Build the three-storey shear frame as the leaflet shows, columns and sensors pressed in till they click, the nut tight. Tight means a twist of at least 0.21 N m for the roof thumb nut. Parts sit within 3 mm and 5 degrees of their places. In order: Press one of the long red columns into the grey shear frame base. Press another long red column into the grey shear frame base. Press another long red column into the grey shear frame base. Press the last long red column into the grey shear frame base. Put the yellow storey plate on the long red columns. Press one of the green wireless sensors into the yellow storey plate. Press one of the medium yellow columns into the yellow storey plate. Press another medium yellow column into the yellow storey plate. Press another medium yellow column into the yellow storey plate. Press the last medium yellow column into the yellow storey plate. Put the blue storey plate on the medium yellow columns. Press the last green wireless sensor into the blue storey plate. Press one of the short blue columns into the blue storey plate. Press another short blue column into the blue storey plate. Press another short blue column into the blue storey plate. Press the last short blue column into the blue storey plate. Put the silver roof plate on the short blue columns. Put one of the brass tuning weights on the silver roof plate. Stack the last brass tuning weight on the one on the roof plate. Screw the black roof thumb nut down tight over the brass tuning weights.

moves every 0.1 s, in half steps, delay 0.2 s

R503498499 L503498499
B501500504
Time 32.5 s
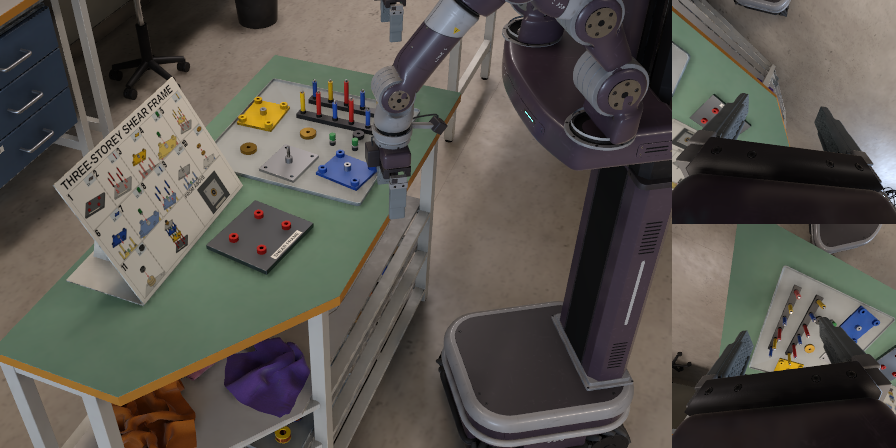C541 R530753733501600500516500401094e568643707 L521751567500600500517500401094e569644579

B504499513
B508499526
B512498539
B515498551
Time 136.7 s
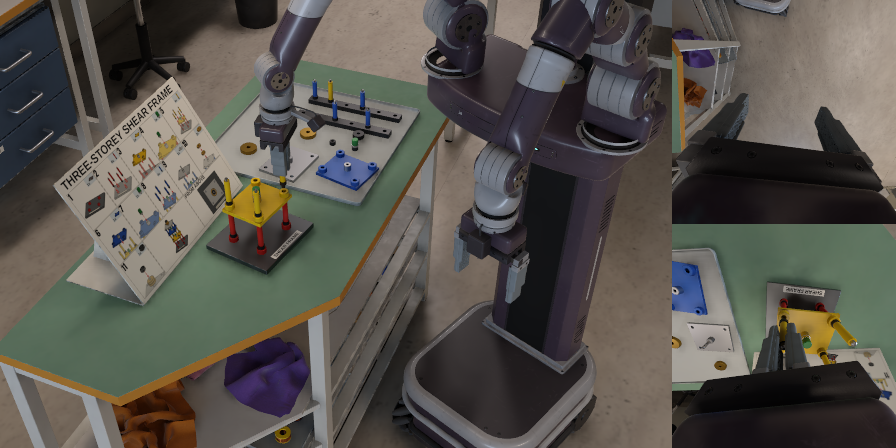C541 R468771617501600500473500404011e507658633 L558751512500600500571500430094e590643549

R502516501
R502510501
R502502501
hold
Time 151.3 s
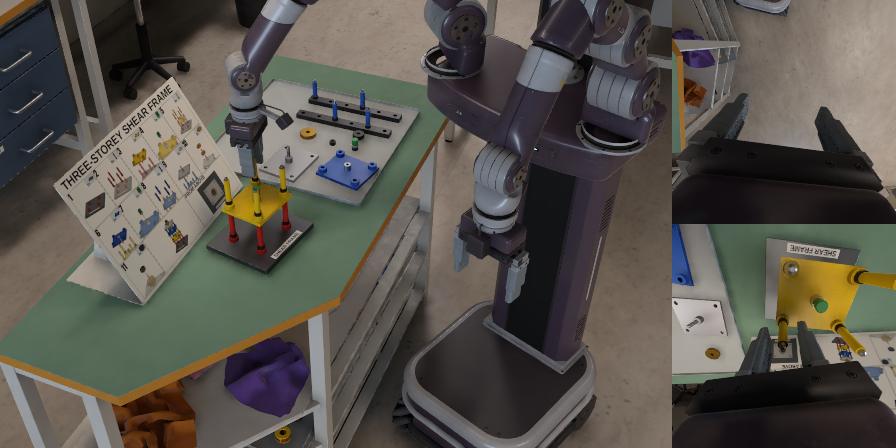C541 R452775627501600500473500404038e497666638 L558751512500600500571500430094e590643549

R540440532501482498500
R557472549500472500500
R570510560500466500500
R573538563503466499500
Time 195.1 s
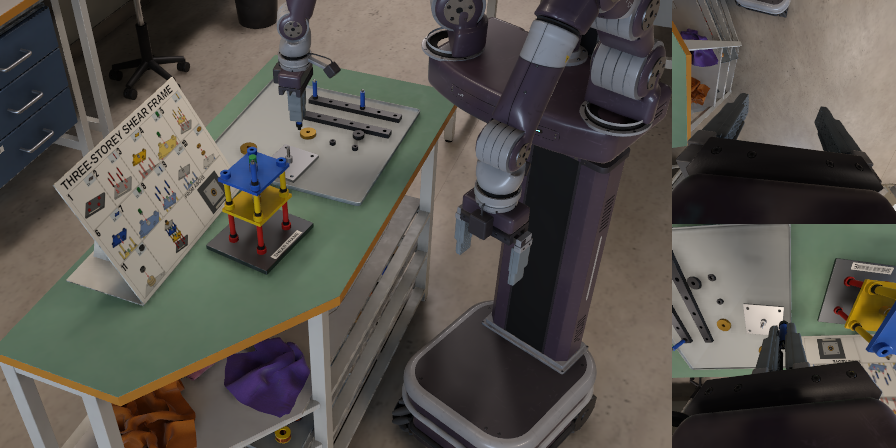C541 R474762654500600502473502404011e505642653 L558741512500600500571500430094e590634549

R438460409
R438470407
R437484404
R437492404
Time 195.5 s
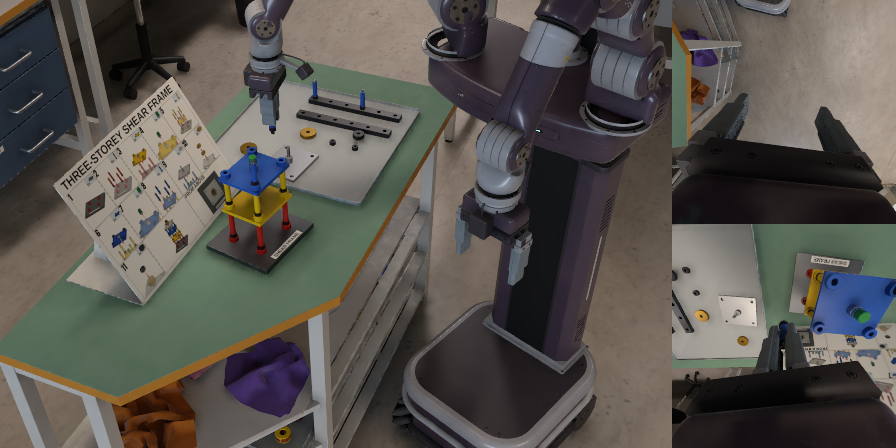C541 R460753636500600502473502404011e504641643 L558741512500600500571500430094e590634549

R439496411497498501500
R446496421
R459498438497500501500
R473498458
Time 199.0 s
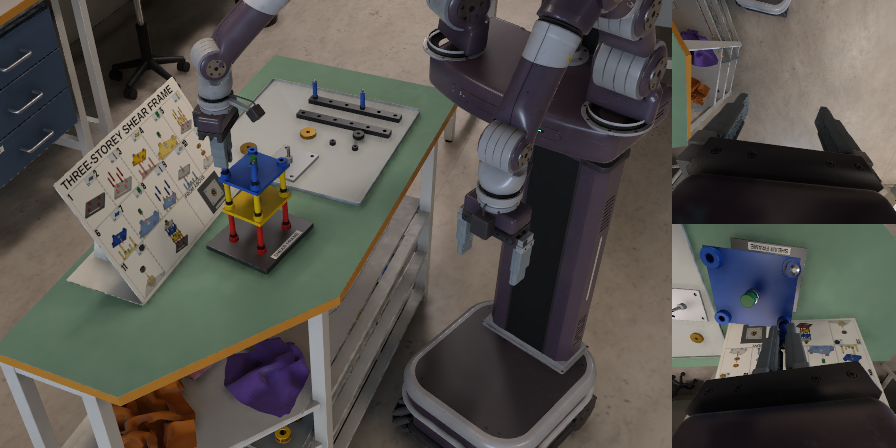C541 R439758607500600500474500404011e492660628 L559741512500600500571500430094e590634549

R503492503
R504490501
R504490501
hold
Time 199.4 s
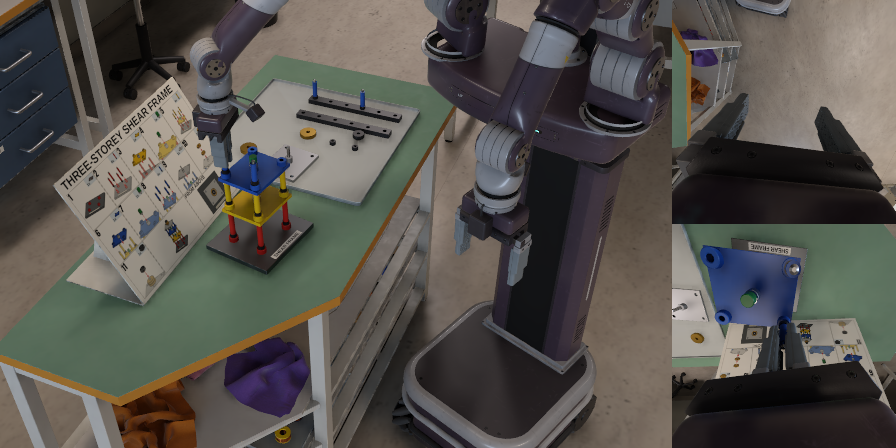C541 R439757608500600500474500404011e492659628 L558741512500600500571500430094e590634549

hold
hold
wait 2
R504500501
R504502501500500500527
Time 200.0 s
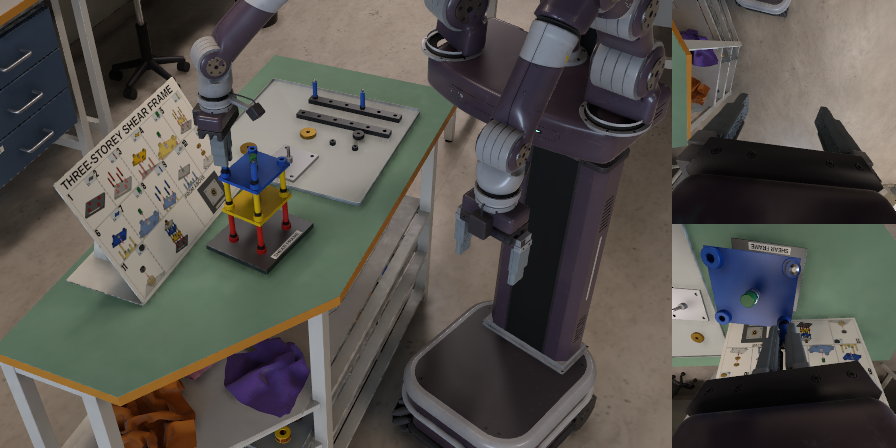C541 R439757608500600500474500404011e492659628 L558741512500600500571500430094e590634549

R504502501
hold
hold
hold
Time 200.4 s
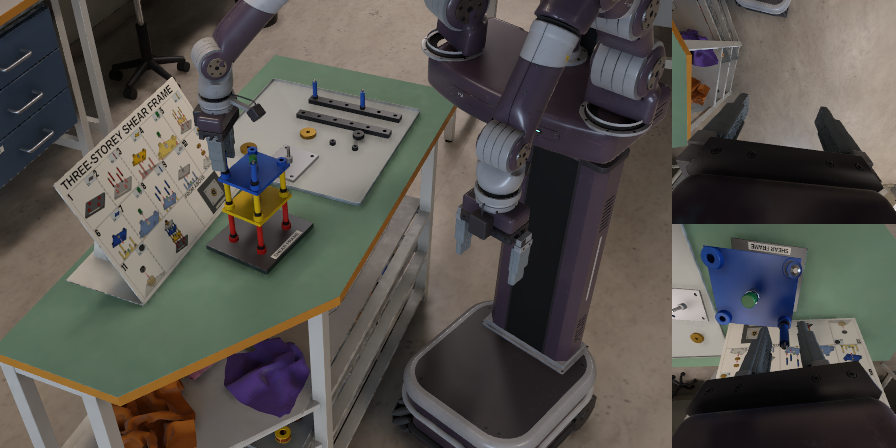C541 R440758608500600500474500404038e492659628 L558741512500600500571500430094e590634549

hold
R502472501
R505448504
R516436525
R531440550
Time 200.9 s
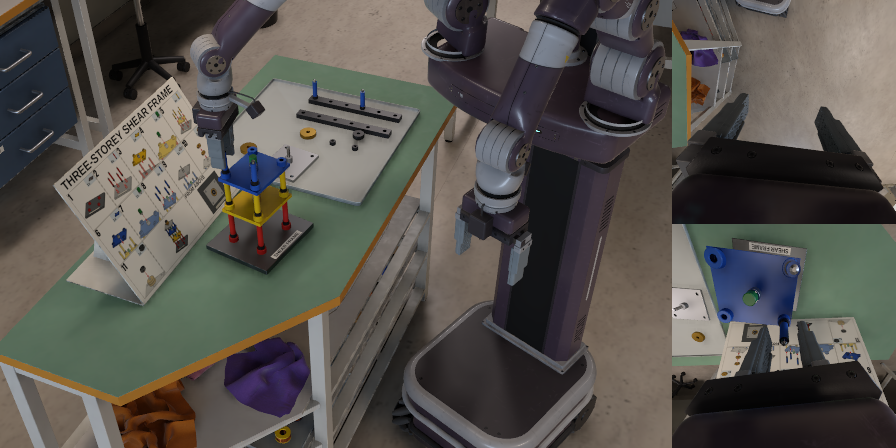C541 R439754608499600500474500404038e493658628 L558741512500600500571500430094e590634549

R543468573
R550500589
R554522597
R553530594
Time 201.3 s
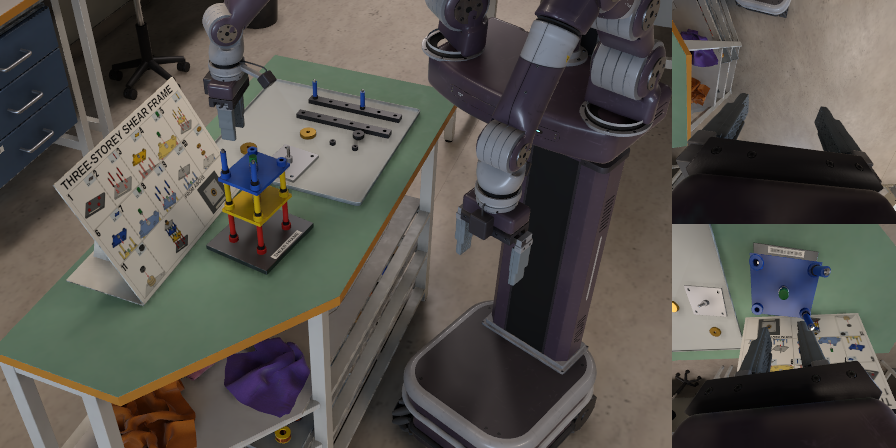C541 R446746619499600500474500404038e499647634 L558741512500600500571500430094e590634549

R553534594
R555534595
R557534595
R557534595
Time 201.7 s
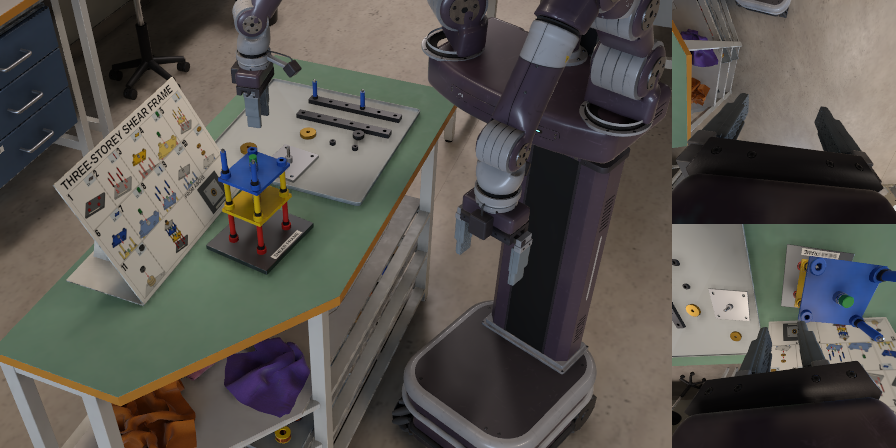C541 R457752638499600499474499404038e502642644 L558741512500600500571500430094e590634549

R554536597
R554536597
R555534595
R555534595
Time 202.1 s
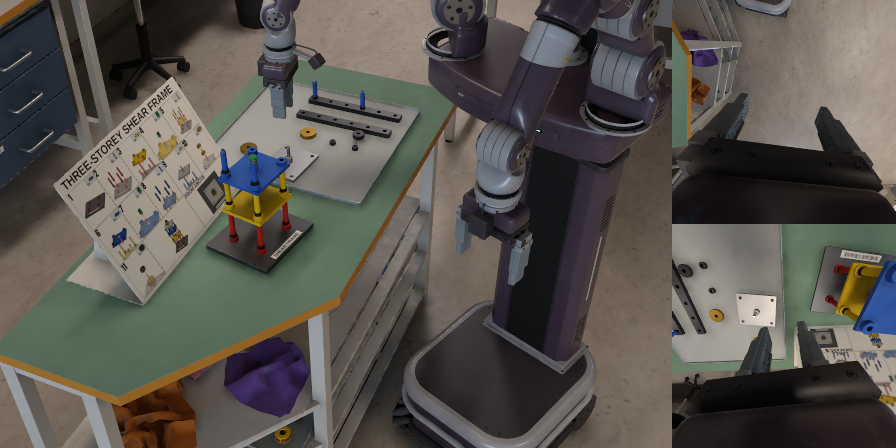C541 R469760658500600499474499404038e504642655 L558741512500600500571500430094e590634549

R555534595
R555534595
R557536595
R555534595
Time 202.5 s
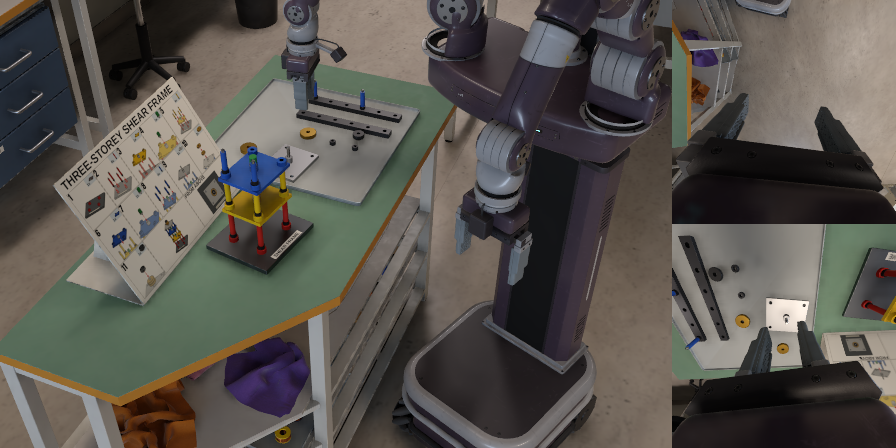C541 R480767677500600499474499404038e505644668 L558741512500600500571500430094e590634549

R556536597
R556534597
R557534595
R557534595504500500500
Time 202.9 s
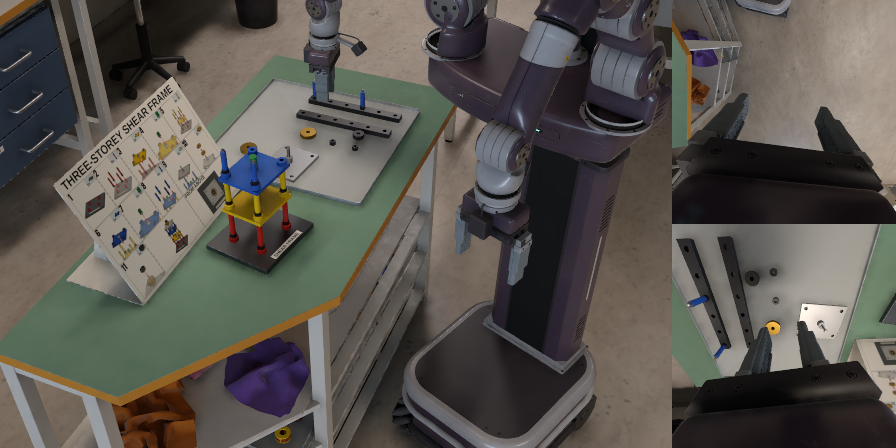C541 R491775697500600499474499404038e508650684 L558741512500600500571500430094e590634549

R557534595
R557534594
R553532588
R548528579
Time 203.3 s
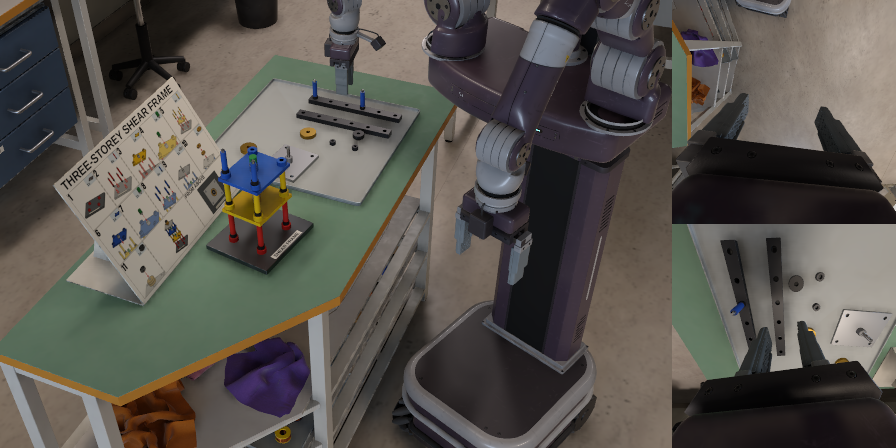C541 R503782716499600499474499404038e515657699 L558741512500600500571500430094e590634549

R537520563
R525514541
R514506520
R506500507
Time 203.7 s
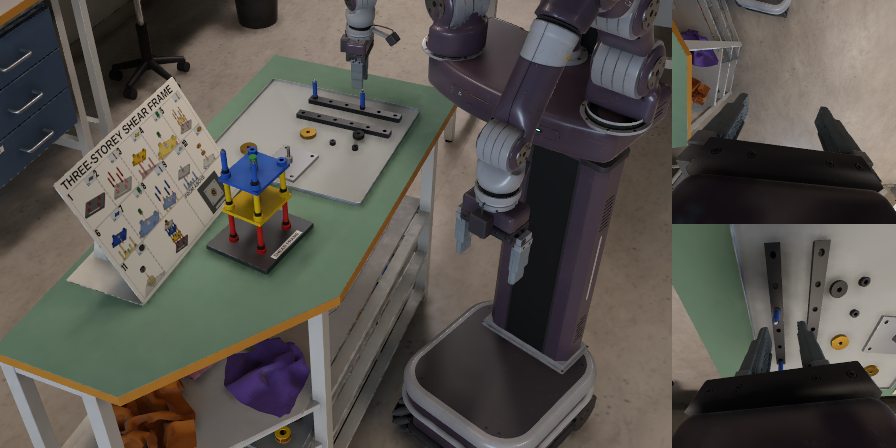C541 R511787731499600499474499404038e523664710 L558741512500600500571500430094e590634549

hold
hold
hold
hold
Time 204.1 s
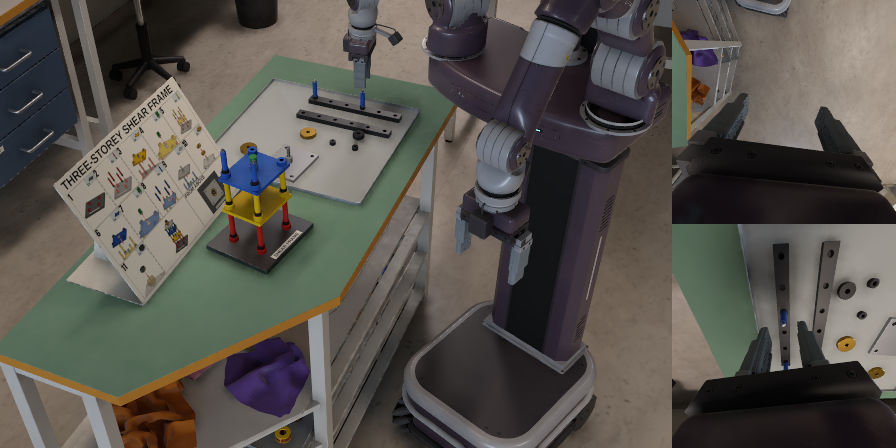C541 R512788732500600500474500404038e524665712 L558741512500600500571500430094e590634549

hold
R501500498
hold
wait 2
R502520501
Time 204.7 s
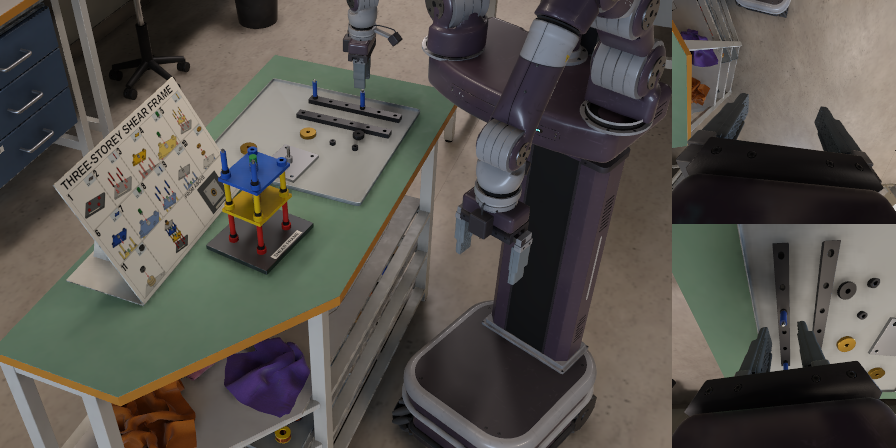C541 R512788732500600500474500404038e524665712 L558741512500600500571500430094e590634549

R502544501
R502556501
R502554501
R503538499
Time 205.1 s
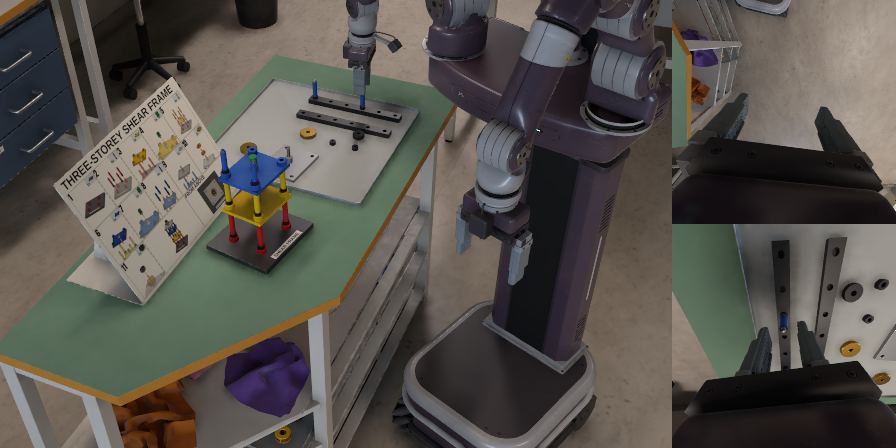C541 R512795732500600500474500404038e523669713 L558741512500600500571500430094e590634549

R503522499
R503508499
R501502498
hold
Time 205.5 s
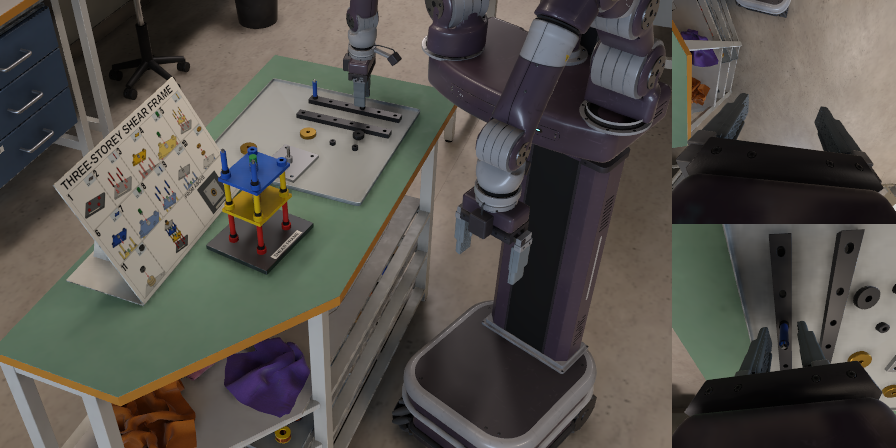C541 R512802733500600500474500404038e522678715 L558741512500600500571500430094e590634549

R502498501500500500462
R502498501
hold
hold
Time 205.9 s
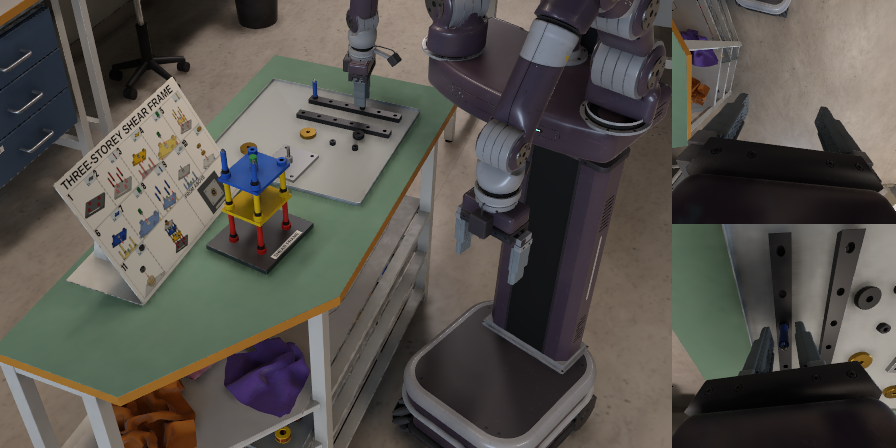C541 R512802733500600500474500404017e522678715 L558741512500600500571500430094e590634549

hold
hold
R500474496
R497452486
R486446457
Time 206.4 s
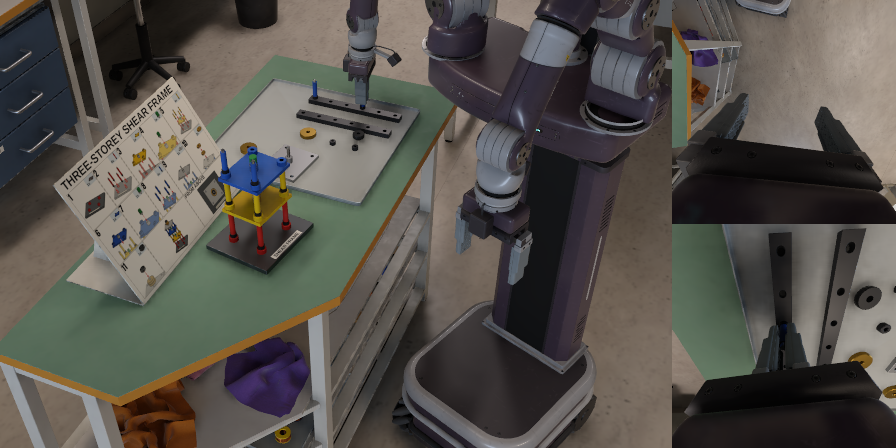C541 R512802732500600500474500404011e522678715 L558741512500600500571500430094e590634549

R474452425
R466456407
R464456400
R464458400
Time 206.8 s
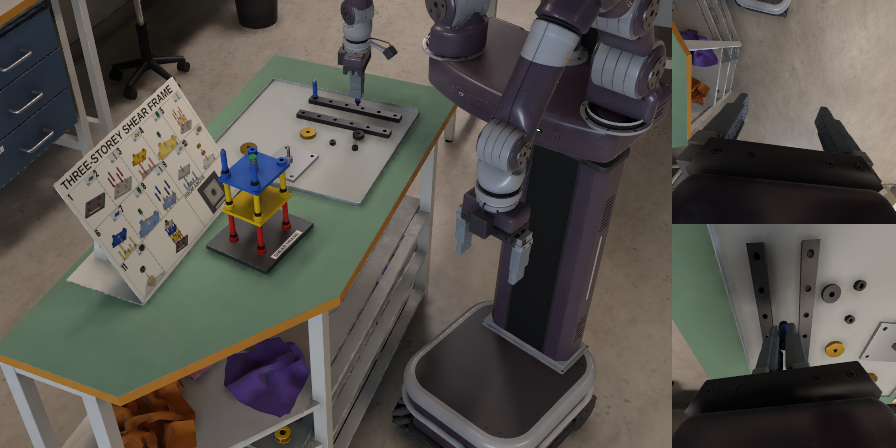C541 R508791722500600501474501404011e519668709 L558741512500600500571500430094e590634549

R466458400
R464456401
R464456400
R465458398
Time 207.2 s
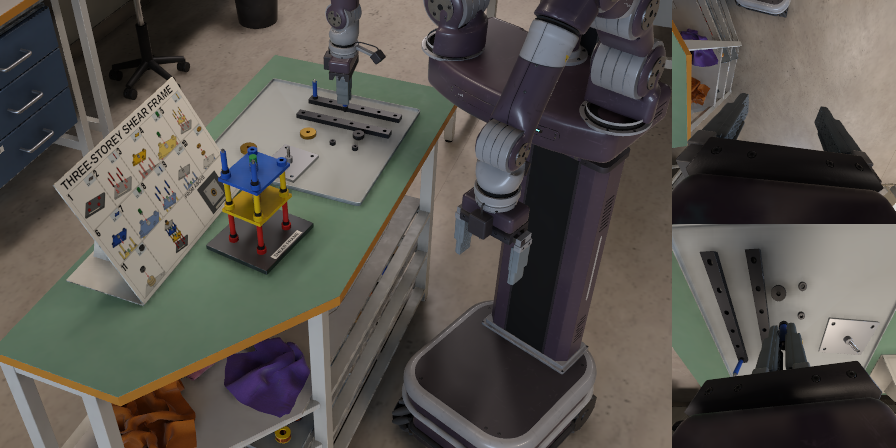C541 R500783702500600501474501404011e511658694 L558741512500600500571500430094e590634549

R467458398
R465456398
R466458400e488464423 Le500502500
R466458400
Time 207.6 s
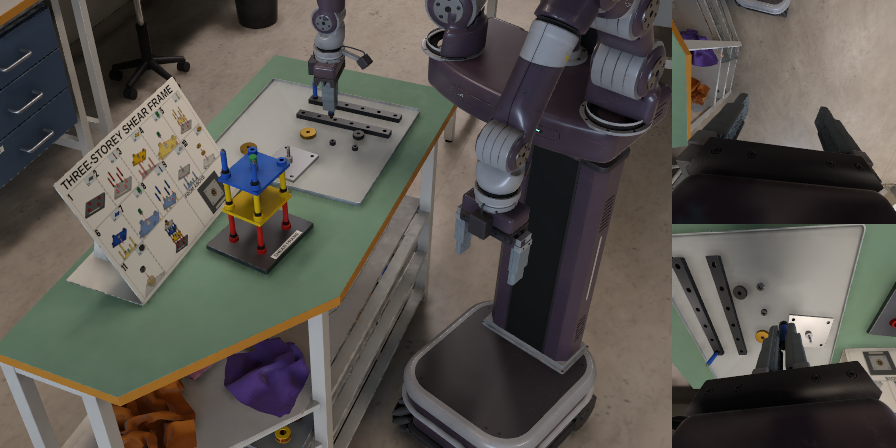C541 R492773681500600501474501404011e507649676 L558741512500600500571500430094e590634549

R466458400
R466456400496500500500
R466456400
R466456400
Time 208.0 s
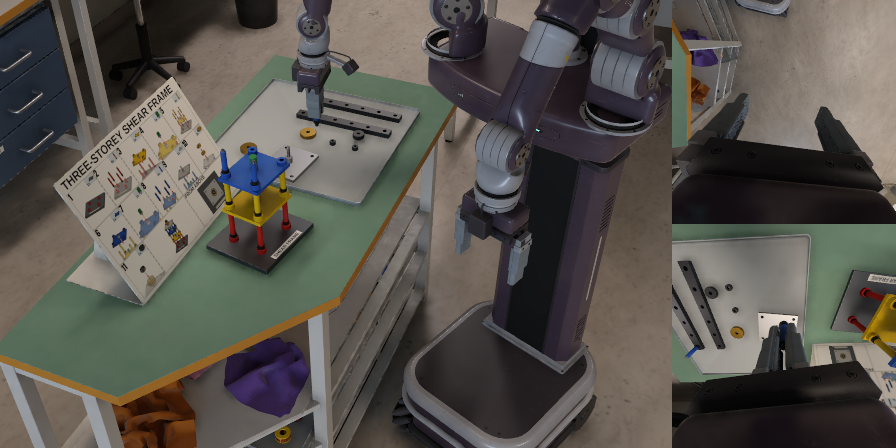C541 R484765660500600502474502404011e506642659 L558741512500600500571500430094e590634549

R466458400
R466458400
R466460400
R467470405
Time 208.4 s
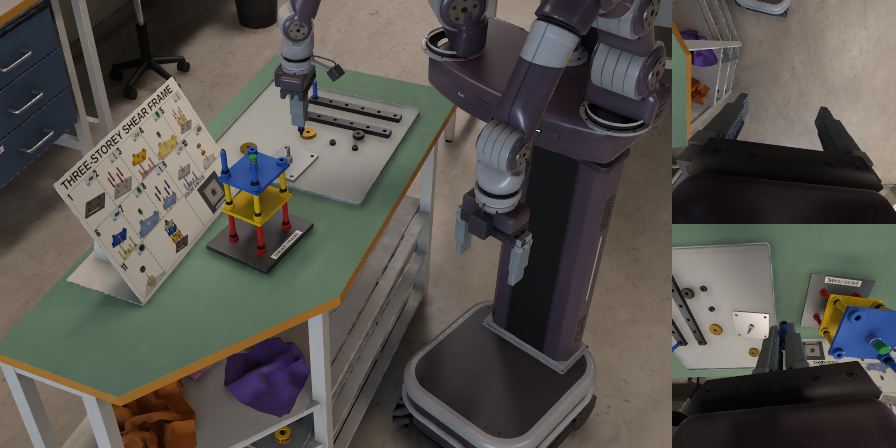C541 R476756640500600501474501404011e509637647 L558741512500600500571500430094e590634549

R470480412
R477490434
R485496454
R493498478
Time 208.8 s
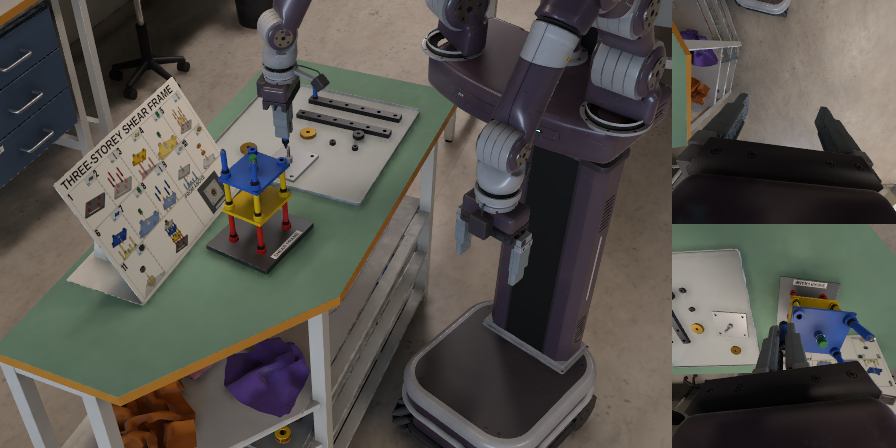C541 R469751621500600501474501404011e509638637 L558741512500600500571500430094e590634549

R498498493
hold
hold
hold
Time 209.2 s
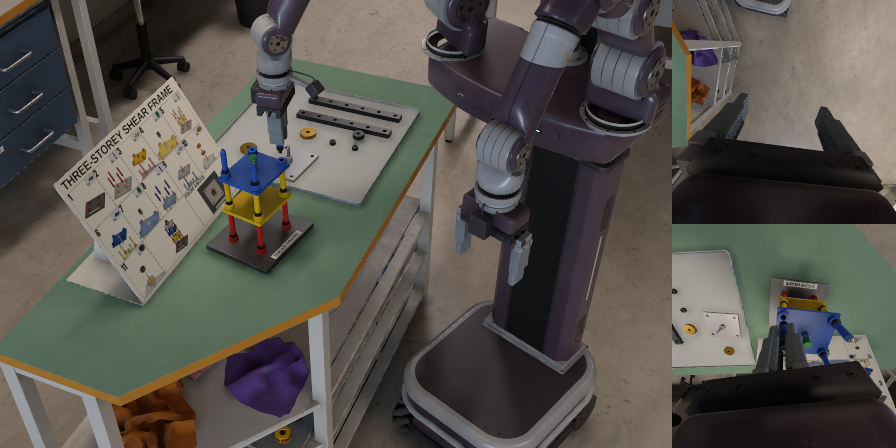C541 R467751617500600500474500404011e508639634 L558741512500600500571500430094e590634549

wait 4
R503498503
hold
hold
hold
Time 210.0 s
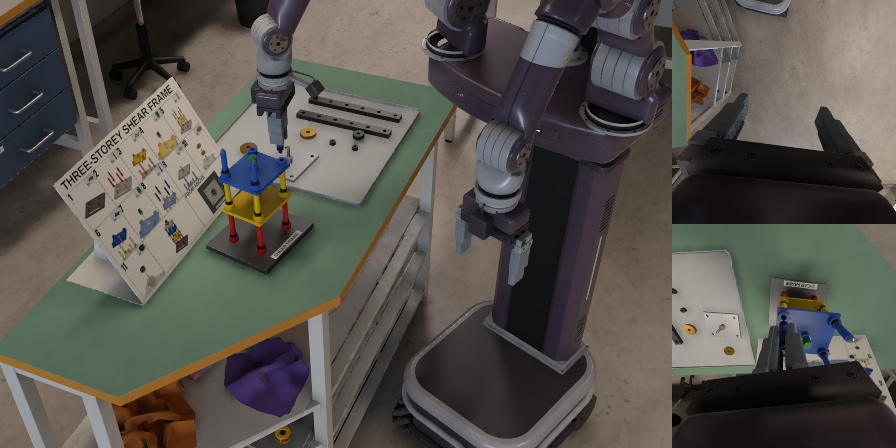C541 R467751617500600500474500404011e508639634 L558741512500600500571500430094e590634549

R504508501
R506520502
R504522501
R502516501
R502514501
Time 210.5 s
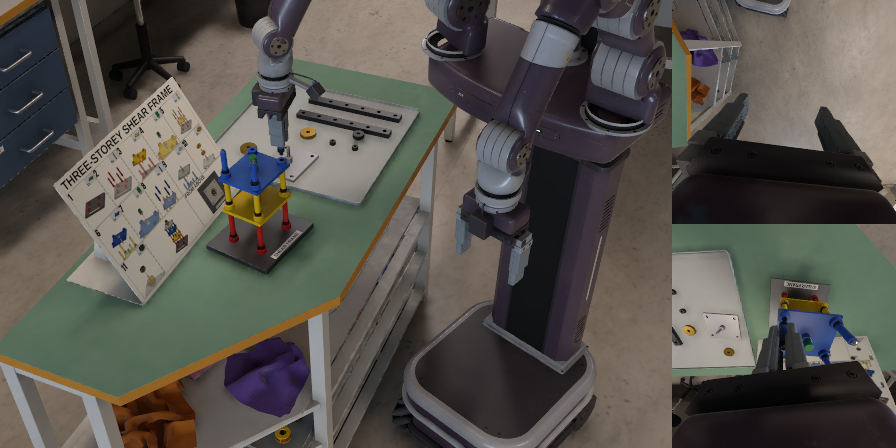C541 R468753617500600500474500404011e507640633 L558741512500600500571500430094e590634549

R504516501
hold
hold
R503500503
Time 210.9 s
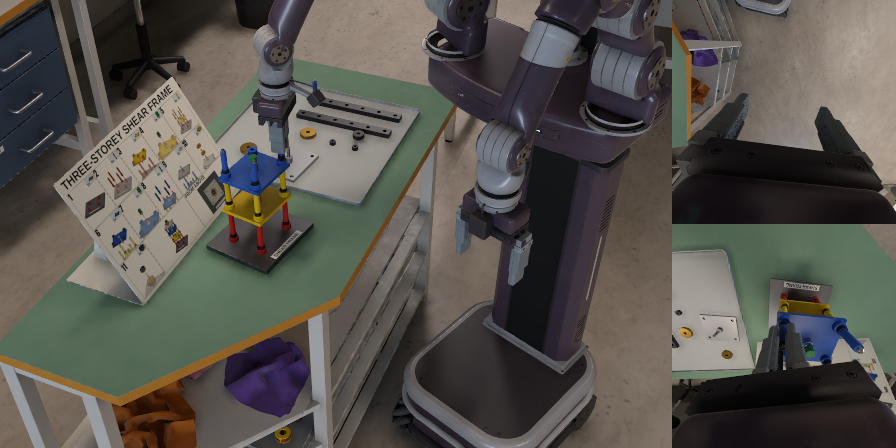C541 R468757617499600500474500404011e505643633 L558741512500600500571500430094e590634549

hold
hold
R503510503
R503520503
R503520503
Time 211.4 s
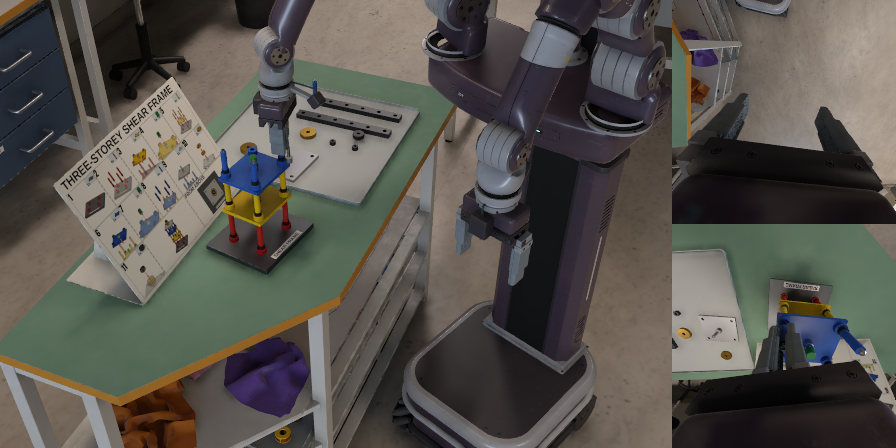C541 R468757617499600500474500404011e505643633 L558741512500600500571500430094e590634549

hold
R503512503
R503504503
R503496503
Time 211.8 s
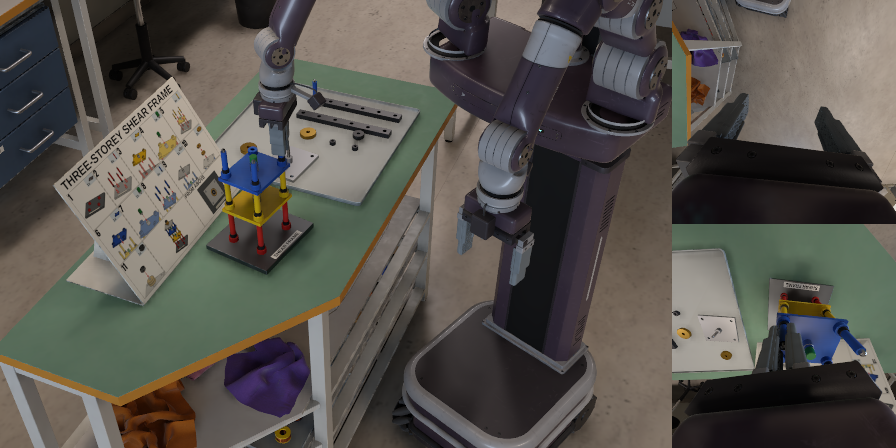C541 R468758617499600500474500404011e505643632 L559741512500600500571500430094e590634549

R505490504
hold
hold
hold
